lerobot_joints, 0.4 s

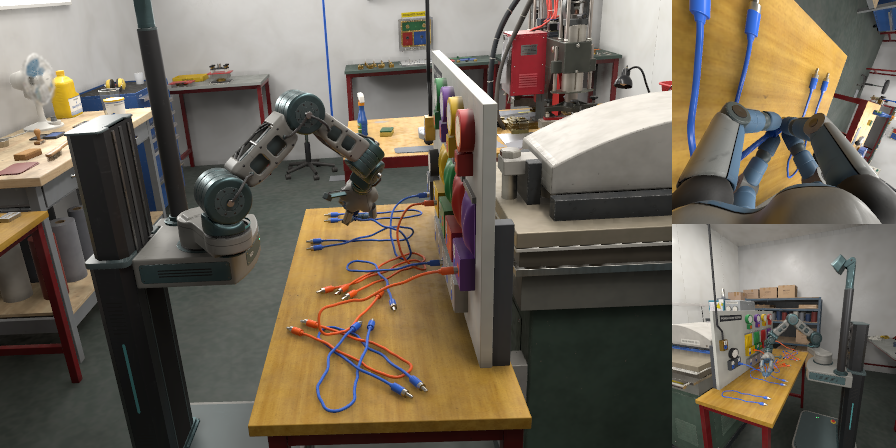R joints 55 -84 44 96 -45 21 -11, 431 274 880, -20 64 -74, 49 72 49, 8, tips 0 -18 154, 6 0 157, 0 9 157, -20 0 155. Torso joints 581. Base. Camera 522 -1462 1522, -8 93 -36, 100 6 -7
{"j1.pos": 55.1, "j2.pos": -84.1, "j3.pos": 44.3, "j4.pos": 96.2, "j5.pos": -45.2, "j6.pos": 21.4, "j7.pos": -11.2, "grip.pos": 5, "thumb_x.pos": 0.0, "thumb_y.pos": -17.7, "thumb_z.pos": 154.3, "index_x.pos": 6.1, "index_y.pos": 0.0, "index_z.pos": 157.3, "middle_x.pos": 0.0, "middle_y.pos": 9.1, "middle_z.pos": 157.2, "ring_x.pos": -20.1, "ring_y.pos": 0.0, "ring_z.pos": 155.2, "t1.pos": 580.7, "forward.pos": 0.0, "left.pos": 0.0, "turn_left.pos": 0.0}

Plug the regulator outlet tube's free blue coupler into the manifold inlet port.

{"j1.pos": 65.0, "j2.pos": -92.2, "j3.pos": 37.1, "j4.pos": 109.2, "j5.pos": -35.1, "j6.pos": 3.8, "j7.pos": 0.3, "grip.pos": 0, "thumb_x.pos": 0.0, "thumb_y.pos": 14.7, "thumb_z.pos": 129.8, "index_x.pos": -44.6, "index_y.pos": 0.0, "index_z.pos": 96.5, "middle_x.pos": 0.0, "middle_y.pos": -41.7, "middle_z.pos": 99.2, "ring_x.pos": 28.8, "ring_y.pos": 0.0, "ring_z.pos": 108.3, "t1.pos": 580.5, "forward.pos": -0.2, "left.pos": 0.0, "turn_left.pos": 0.0}
